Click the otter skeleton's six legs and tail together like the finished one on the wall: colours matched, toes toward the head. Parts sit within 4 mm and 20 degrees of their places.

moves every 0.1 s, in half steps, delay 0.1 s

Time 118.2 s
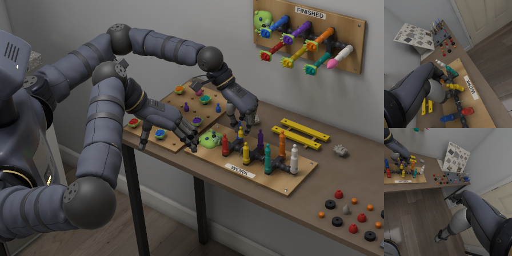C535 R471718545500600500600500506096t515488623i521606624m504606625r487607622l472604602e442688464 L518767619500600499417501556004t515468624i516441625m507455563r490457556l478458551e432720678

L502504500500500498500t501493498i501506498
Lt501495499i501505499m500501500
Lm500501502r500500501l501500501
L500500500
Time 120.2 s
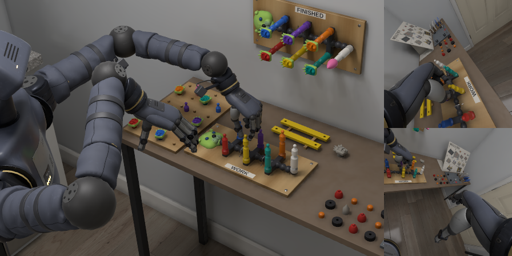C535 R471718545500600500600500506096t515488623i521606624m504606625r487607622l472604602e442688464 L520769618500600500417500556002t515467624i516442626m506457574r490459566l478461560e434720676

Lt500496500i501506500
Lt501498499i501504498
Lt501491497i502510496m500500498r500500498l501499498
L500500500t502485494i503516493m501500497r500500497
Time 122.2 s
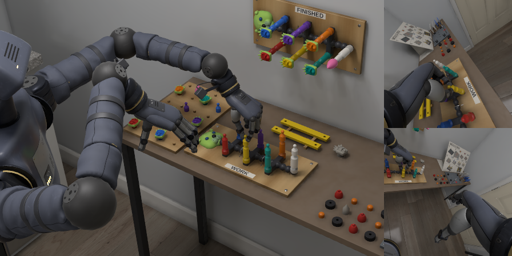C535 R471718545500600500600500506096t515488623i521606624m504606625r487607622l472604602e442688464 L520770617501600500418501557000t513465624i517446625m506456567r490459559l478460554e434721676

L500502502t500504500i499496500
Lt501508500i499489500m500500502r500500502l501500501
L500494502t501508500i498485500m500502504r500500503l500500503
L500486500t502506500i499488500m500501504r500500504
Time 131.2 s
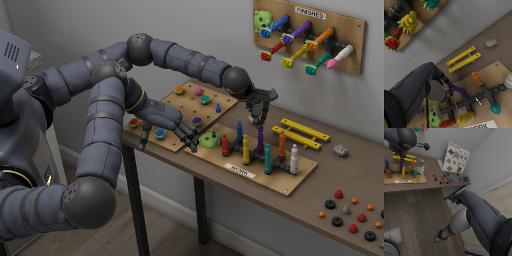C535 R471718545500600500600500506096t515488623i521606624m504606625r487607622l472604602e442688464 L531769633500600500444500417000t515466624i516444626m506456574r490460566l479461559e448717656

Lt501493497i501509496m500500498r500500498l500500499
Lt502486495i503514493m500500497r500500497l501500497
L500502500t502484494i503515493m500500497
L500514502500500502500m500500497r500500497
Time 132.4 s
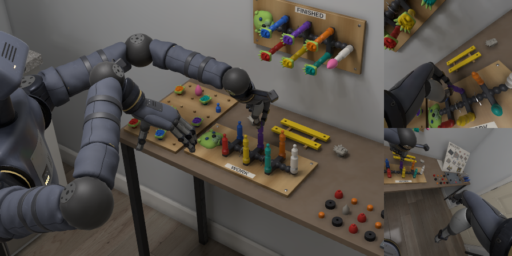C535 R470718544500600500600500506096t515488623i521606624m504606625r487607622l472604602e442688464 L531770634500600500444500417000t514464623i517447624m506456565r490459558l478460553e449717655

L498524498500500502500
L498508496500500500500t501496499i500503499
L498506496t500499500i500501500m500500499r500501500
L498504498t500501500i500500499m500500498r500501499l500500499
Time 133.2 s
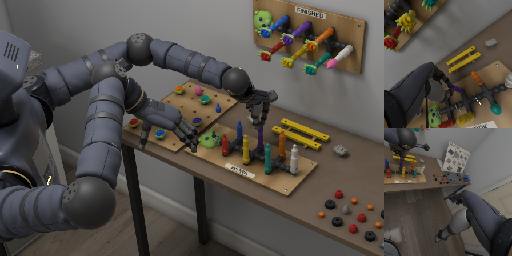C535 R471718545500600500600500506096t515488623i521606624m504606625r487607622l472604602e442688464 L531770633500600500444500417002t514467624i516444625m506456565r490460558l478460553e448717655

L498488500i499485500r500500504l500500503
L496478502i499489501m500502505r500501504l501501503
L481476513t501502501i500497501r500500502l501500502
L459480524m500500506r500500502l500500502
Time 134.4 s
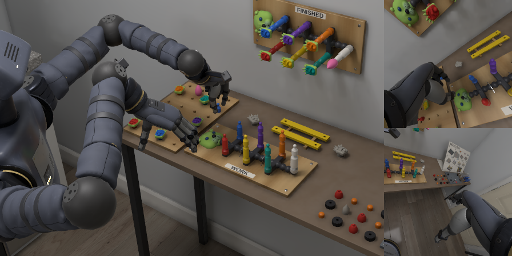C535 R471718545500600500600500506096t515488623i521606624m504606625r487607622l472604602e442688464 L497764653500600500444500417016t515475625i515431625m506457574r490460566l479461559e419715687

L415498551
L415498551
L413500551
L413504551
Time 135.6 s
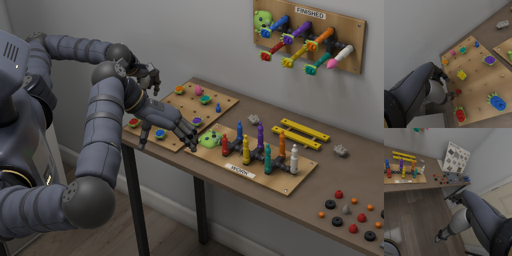C535 R471718545500600500600500506096t515488623i521606624m504606625r487607622l472604602e442688464 L447775683500600500444500417016t515475625i515431625m506457574r490460566l479461560e360734698

L496524502
hold
hold
hold
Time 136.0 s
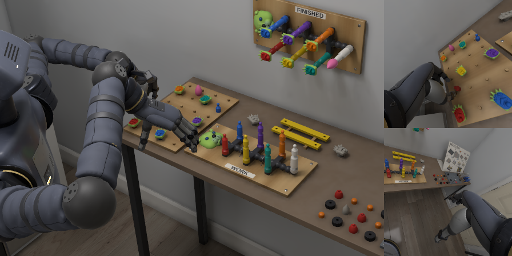C535 R471718545500600500600500506096t515488623i521606624m504606625r487607622l472604602e442688464 L446780683500600500444500417016t515475625i515431625m506457574r490460566l479461560e359734698

L504522500
L504542502
L502548502
L500542502t500495500i500504500
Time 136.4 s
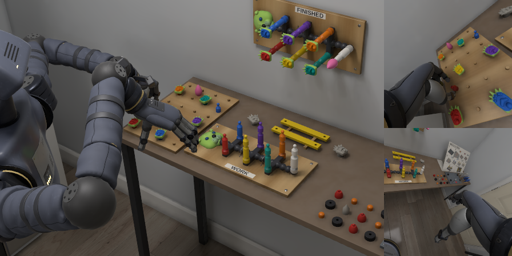C535 R471718545500600500600500506096t515488623i521606624m504606625r487607622l472604602e442688464 L447787683500600500444500417016t515475625i515431625m506457574r490460566l479461560e359733698

L500528500t500494500i500505500
L500512500t500494500i500505500
L500504500t500495500i500506500
Lt500495500i500506500
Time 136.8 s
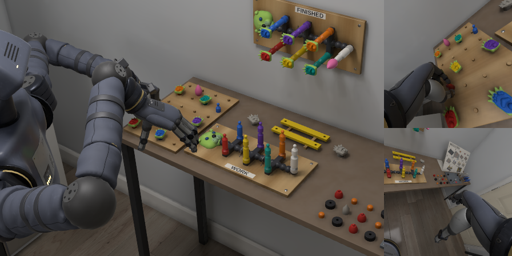C535 R471718545500600500600500506096t515488623i521606624m504606625r487607622l472604602e442688464 L447791683500600500444500417007t515468625i515437626m506457574r490460566l479461560e360733698

Lt500495500i501506500
L500496500t500497499i501503499
L500488500t500492497i501508497m500500499r500499499l500500498
L500474498t501486495i502513495m500500497r500500497
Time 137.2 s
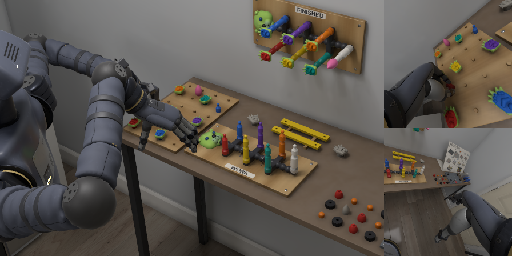C535 R471718545500600500600500506096t515488623i521606624m504606625r487607622l472604602e442688464 L447790683500600500444500417004t515467625i516439626m506457574r490460566l479461559e360733698

L502458496t501485495i502514495l501500497
L506444494t501485495i502514495m500500497r500500497
L517432485m500500497r500500497l501499497
L530426472m500500497r500500497
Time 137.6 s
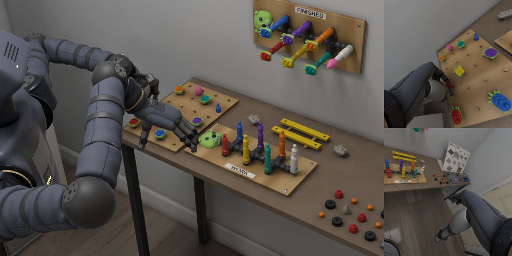C535 R471718545500600500600500506096t515488623i521606624m504606625r487607622l472604602e442688464 L448778682500600500444500417003t515466624i516440625m507456570r490460562l479461556e362732699

L546434457m500500497r500500497l500500498
L559446447m500500497r500500497l500500498
L567462438
L568476434t502486495m500500497r500499498l500499498e607452488
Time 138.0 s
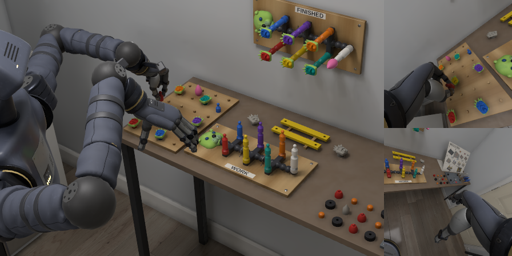C535 R471718545500600500600500506096t515488623i521606624m504606625r487607622l472604602e442688464 L458767673500600500444500417003t515466624i516440625m507456567r491460559l479460554e376727700

L570486432e605452480
L572490434
L570498432m500499498r499499499l500499499
L570500432
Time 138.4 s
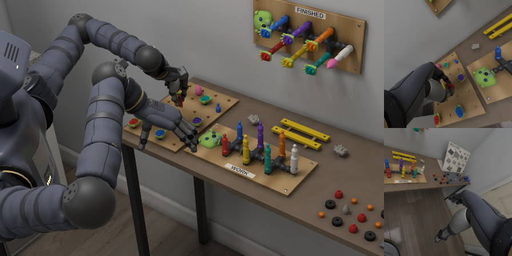C535 R471718545500600500600500506096t515488623i521606624m504606625r487607622l472604602e442688464 L474764658500600501445500417003t515466624i516440625m507456565r491459558l479460552e400717695

L570502434
L572502434r500499499l500499499
L570502432
L568504434e575486438
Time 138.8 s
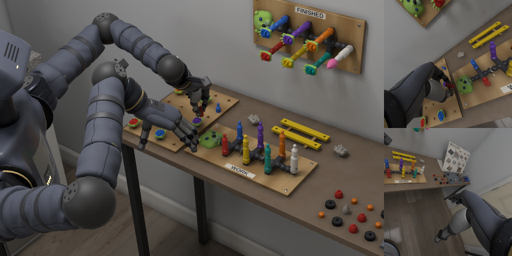C535 R471718545500600500600500506096t515488623i521606624m504606625r487607622l472604602e442688464 L492764641500600501445500417003t515466624i516440625m507455563r490458556l478458551e425713682

L563506440
L553508449
L536516464500502498500
L521522481
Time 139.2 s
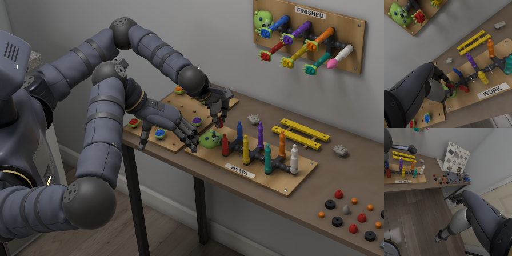C535 R471718545500600500600500506096t515488623i521606624m504606625r487607622l472604602e442688464 L504767630500600501444501417003t516466624i516440625m507455563r490458556l478458551e437712670

L510516493
hold
hold
hold
hold
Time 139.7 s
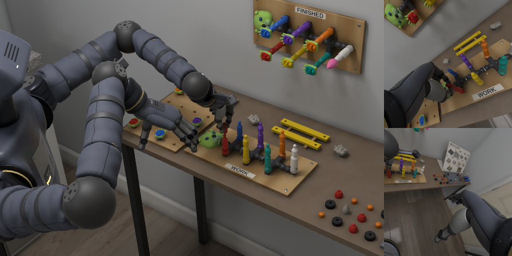C535 R471718545500600500600500506096t515488623i521606624m504606625r487607622l472604602e442688464 L505769629500600501444501417003t516466624i516440625m507455563r490458556l478458551e438713669

L498504502502500498500t502485495i503516494r500499500
L498510502t501484495i503517494
L498514500
L500516500t501487496i502513496
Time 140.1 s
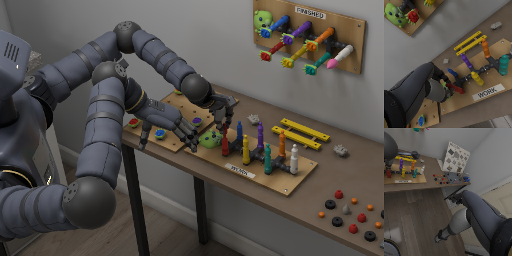C535 R471718545500600500600500506096t515488623i521606624m504606625r487607622l472604602e442688464 L505770629501600502444502417003t516466624i516440625m507455563r490457556l478458551e438713670

L500512500t501496499i501504499
Lt500501500i500499500
Lt500502500i499498500
Lt500503500i499497500
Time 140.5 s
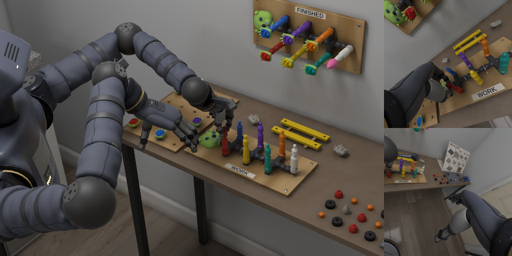C535 R471718545500600500600500506096t515488623i521606624m504606625r487607622l472604602e442688464 L505772629501600502444502417006t515468624i516438626m507455563r490457556l478458551e438715670

L500488502498500500500t500503500i499497500
L500478502496500502500t500495500i501505500m499501511r500503510l501503509
L500482502
hold
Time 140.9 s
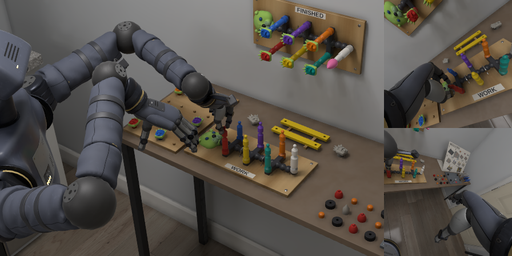C535 R471718545500600500600500506096t515488623i521606624m504606625r487607622l472604602e442688464 L505769630500600500444500417002t515466625i516440626m506457571r490460563l479461557e438714670

Lt500495500i501506500m500500503
Lt499496500i500506500
Lt500499499i500502499
Lt501493497i501508496m500500499r500500499l500500499
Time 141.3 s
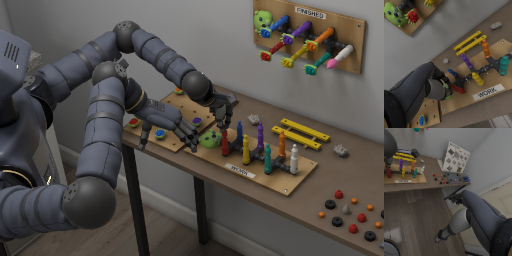C535 R471718545500600500600500506096t515488623i521606624m504606625r487607622l472604602e442688464 L505769630500600500444500417000t515464625i516443627m506457574r490460566l479461560e438713670

Lt502486494i502513494m500500497r500500497l500500497
L500504500t502482493i503516493l501500497
L500514502500500502500m500500497r500500497
L500526502t502485495m500500497r500500497l501499497
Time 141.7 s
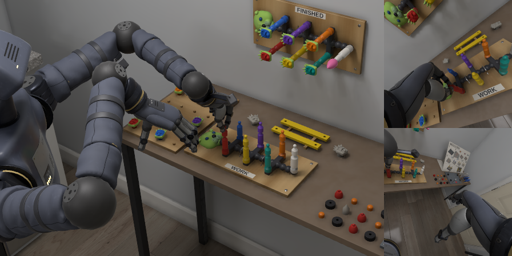C535 R471718545500600500600500506096t515488623i521606624m504606625r487607622l472604602e442688464 L505770630500600500444500417000t515462623i517445625m506456572r490460563l479461557e438714670

L498532502500500504500m500500497e504508498
L498540504m500500497r500500497e504510498
L498542504m500500497r500500497l500500498
L498540504498500506500t502490497i501510497m500500497l500500498
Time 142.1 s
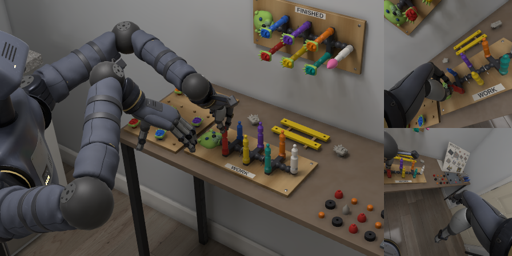C535 R470718544500600500600500506096t515488623i521606624m504606625r487607622l472604602e442688464 L505770630501600500444501417000t515461623i517445624m506456568r490460560l479460554e438714670

Lt501495499i500505499r500499499l500499499
hold
L498536504m500500501r499498501l500500501
L498522502500500504500
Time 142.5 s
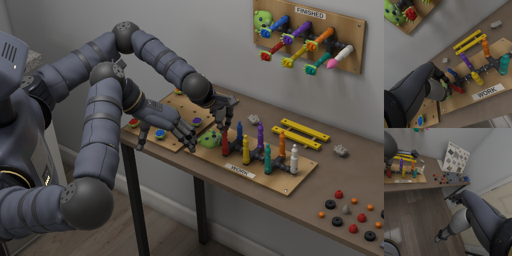C535 R470718544500600500600500506096t515488623i521606624m504606625r487607622l472604602e442688464 L505770630500600500444500417000t514462624i517445625m506456566r490459559l479459553e438714670

L500508500500500500500t501496499i500504499m500500502r500500501
L500504500t500498500i500501500m500500499r500501500
L498504500t500500499i500499500r501501499l500499499
L498502500t500501500i500497500
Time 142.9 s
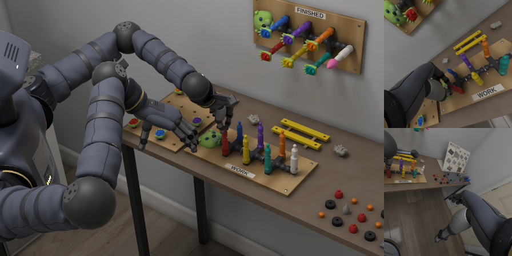C535 R471718545500600500600500506096t515488623i521606624m504606625r487607622l472604602e442688464 L505770630501600500444500417000t514464624i516445625m506456566r490459559l478460554e438714670

Lt501503500i500496500
Lt500504500i499495500
L500498500t501511500i499488500m500501503r499500503l501502503
L500486500t501508500m500500505r499500504l500501504
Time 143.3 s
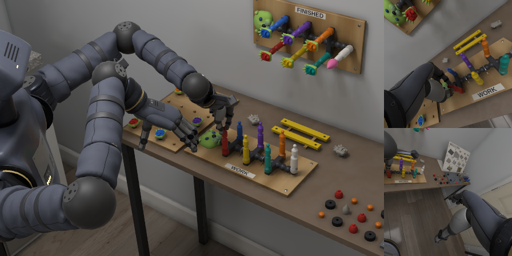C535 R471718545500600500600500506096t515488623i521606624m504606625r487607622l472604602e442688464 L505770630500600500444500417006t514469624i516439625m506456566r491460559l479459553e438714670

L500476502r500501504
L499472514500508500500m500499504r500500502l500500503
L498474530500518500500m500500502r500500502
L495484558500528500500m500500502r500500502e451494549
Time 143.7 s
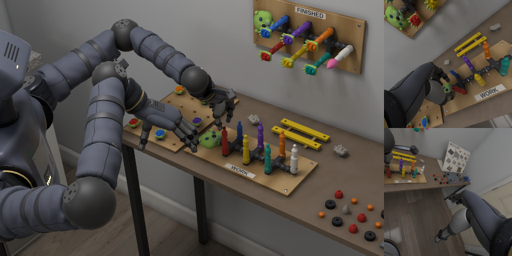C535 R471718545500600500600500506096t515488623i521606624m504606625r487607622l472604602e442688464 L505765633500600500439500421015t515474624i516431625m506456571r490460563l478460558e435712673

L495494582500534500500m500500502r500500502l500500501
L493498595500536498500m500500502r500500502
L493500597500536498500m500500502
L493500597500534500500l500501501
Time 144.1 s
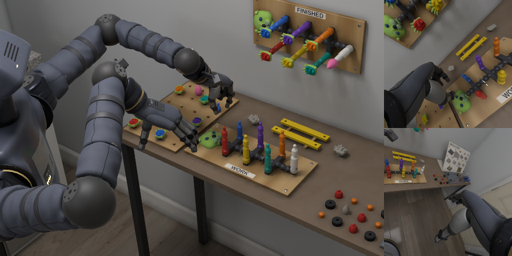C535 R471718545500600500600500506096t515488623i521606624m504606625r487607622l472604602e442688464 L503764650500600500422500437015t515474624i516431625m506457573r490460565l478460559e423714684

L493500599500534500500
L493500599500536500500e432516534
L493502597502536498500l501500500e435514528
L493514595502536498500e447518521
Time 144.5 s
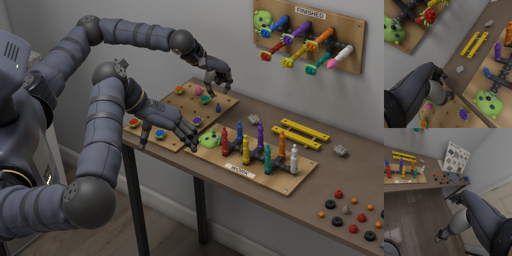C535 R471718545500600500600500506096t515488623i521606624m504606625r487607622l472604602e442688464 L502764671500600500408500460015t515474624i516431625m506457574r490460566l478461560e407718693

L493532587500536500500e461518514
L495548562500532500500
L498558536502528498500
L499554516502522500500
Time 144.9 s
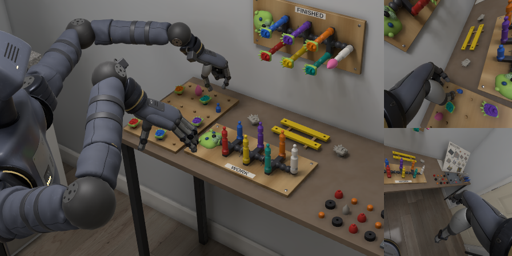C535 R471718545500600500600500506096t515488623i521606624m504606625r487607622l472604602e442688464 L501774688500600500401500487015t515474624i516431625m506457574r490460566l479461559e397723697

L498542504500514500500
L500522500500508500500
hold
L500500498
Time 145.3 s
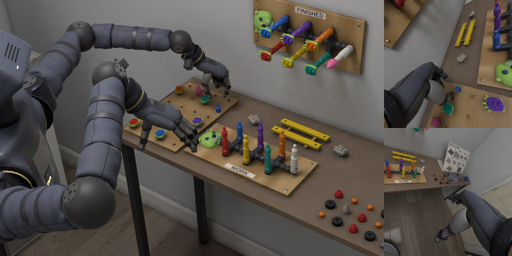C535 R471718545500600500600500506096t515488623i521606624m504606625r487607622l472604602e442688464 L501780689500600500400500494015t515474624i516431625m506457574r490460566l479461559e397725697

hold
hold
hold
L500522500
L500542500
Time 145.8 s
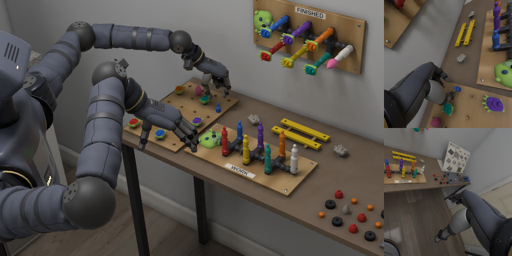C535 R471718545500600500600500506096t515488623i521606624m504606625r487607622l472604602e442688464 L501780688500600500400500494015t515474624i516431625m506457574r490460566l479461559e397725697

L502548500
L502544500t500497500i500502500
L500528500t500496500
L498512500t500496500i500503500
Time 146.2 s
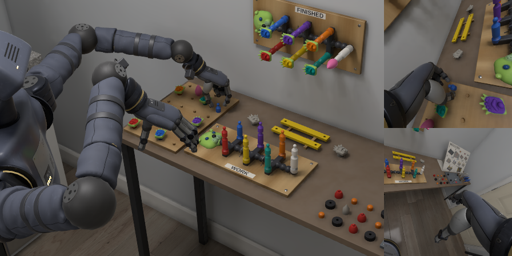C535 R471718545500600500600500506096t515488623i521606624m504606625r487607622l472604602e442688464 L501790689500600500400500494014t515473624i516432625m506457574r490460566l479461559e399727697

L500504500t500496500
L500502500t500497500i500503500
Lt500497500
L500498500t500497500i500503500
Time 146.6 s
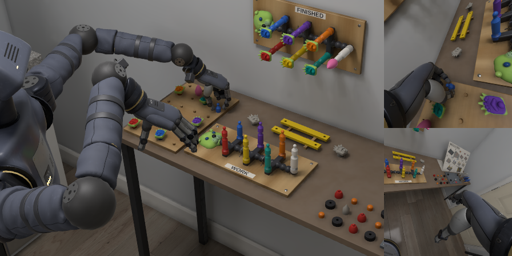C535 R471718545500600500600500506096t515488623i521606624m504606625r487607622l472604602e442688464 L501791689500600500400500494008t515469624i516434625m506457574r490460566l479461559e399727697

L498486500t500497500
L498472498t500497500i500503500
L500458496t499499500i499501500
L500444494t500496499i500503499m500500499
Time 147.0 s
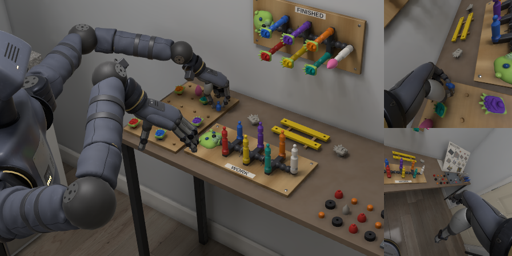C535 R471718545500600500600500506096t515488623i521606624m504606625r487607622l472604602e442688464 L501787688500600500400500494005t516466624i516436625m506457574r490460566l479461559e398726697

L497430482t501491497i501508497m500500497r500500497l500500498
L494422466t501489496i502510497e494478500
L493428446m500500497r500500497l501500497
L492442426500500500500t501490497i502510497m500500497r500500497
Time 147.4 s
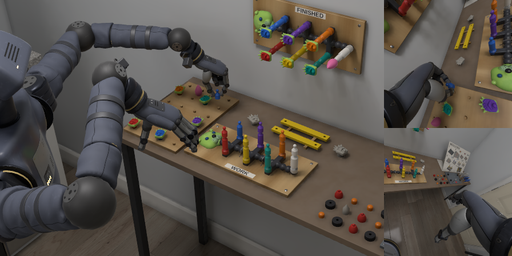C535 R471718545500600500600500506096t515488623i521606624m504606625r487607622l472604602e442688464 L500772683500600500400500494002t515465624i516437625m506456572r490460564l479461558e397722697

L493462414i501511497m500500497r500500497l501499497
L497478408t501489496i501513496m500500497r500500497
L503490404500500498500i501512496m500500497r500500497l500500498
L511498403t501488496m500500497r500500497l500500498e541480484
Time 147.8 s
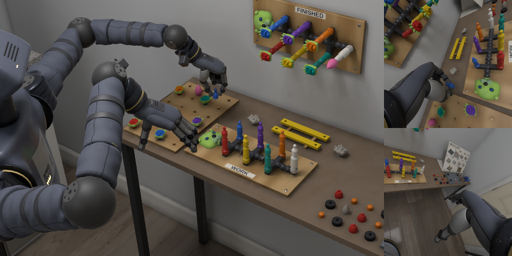C535 R471718545500600500600500506096t515488623i521606624m504606625r487607622l472604602e442688464 L499764667501600500400501494002t515465624i515438625m507456568r491460561l479460555e400721696

L529502412m500500497l500500498
L548504427
L559510453m500499497r499499499l500499499
L563512476
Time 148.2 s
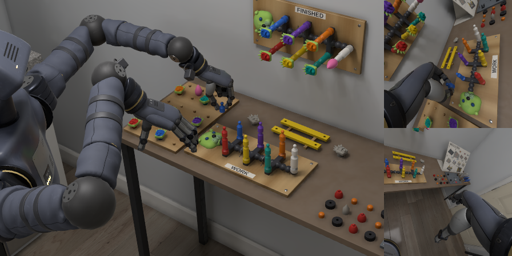C535 R471718545500600500600500506096t515488623i521606624m504606625r487607622l472604602e442688464 L507765646501600500400501494002t515465624i515438625m507456565r491460558l479460552e416717689

L550516491
L530518498r500499499l500499499
L514512499
hold
